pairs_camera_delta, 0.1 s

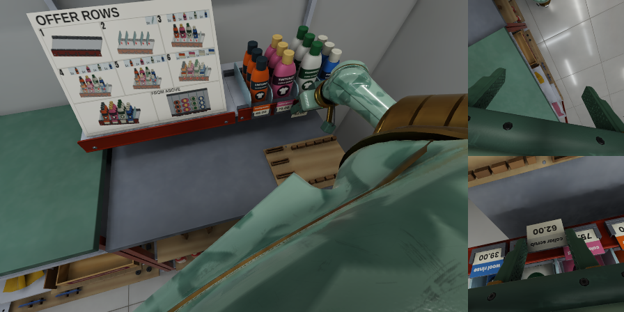R 219 -150 659, -14 4 99, -97 21 -15, 55. L -474 145 32, -1 55 83, -40 76 -51, 110. Base. Head -41 56. Camera 1456, 0 -55 -83

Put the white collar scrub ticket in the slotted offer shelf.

R: position x=+19 y=-31 z=-19 rotation rx=+0.0 ry=+0.1 rz=+0.0 grip=-10 | L: position x=+0 y=+0 z=+0
